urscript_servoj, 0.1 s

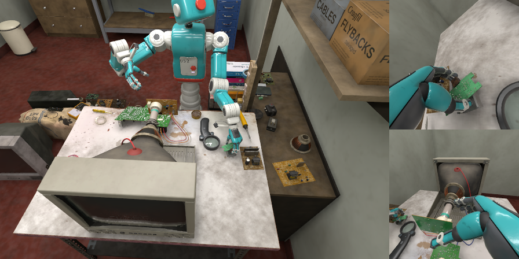R joints 58 52 -9 113 78 -80 68, 390 -155 287, 16 79 -60, 98 -19 1, 63, tips 10 -8 81, 14 69 82, 3 70 83, -8 70 80, -19 69 68. L joints 54 -1 17 60 165 68 -162, 509 208 37, 8 -14 -99, -87 -49 0, 41, tips 10 -5 82, 16 -57 83, 4 -57 82, -7 -27 42, -14 -26 38. Torso joints 282. Camera 1073 76 801, -65 -3 -76, -5 100 1
servoj([1.0113, 0.9073, -0.1627, 1.9784, 1.3544, -1.3887, 1.1920]) # right
rq_move(0) # right
set_thumb([0.010, -0.008, 0.081]) # right
set_index([0.014, 0.069, 0.082]) # right
set_middle([0.003, 0.070, 0.083]) # right
set_ring([-0.008, 0.070, 0.080]) # right
set_little([-0.019, 0.069, 0.068]) # right
servoj([0.9502, -0.0183, 0.2944, 1.0538, 2.8810, 1.1874, -2.8313]) # left
rq_move(88) # left
set_thumb([0.010, -0.005, 0.082]) # left
set_index([0.016, -0.057, 0.083]) # left
set_middle([0.004, -0.057, 0.082]) # left
set_ring([-0.007, -0.027, 0.042]) # left
set_little([-0.014, -0.026, 0.038]) # left
set_torso([0.282])

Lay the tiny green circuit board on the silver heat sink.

servoj([0.9427, -0.0163, 0.2959, 1.0393, 2.8820, 1.1670, -2.8284]) # left
rq_move(98) # left
set_thumb([0.010, -0.006, 0.082]) # left
set_index([0.016, -0.056, 0.083]) # left
set_middle([0.004, -0.055, 0.083]) # left
set_ring([-0.007, -0.027, 0.041]) # left
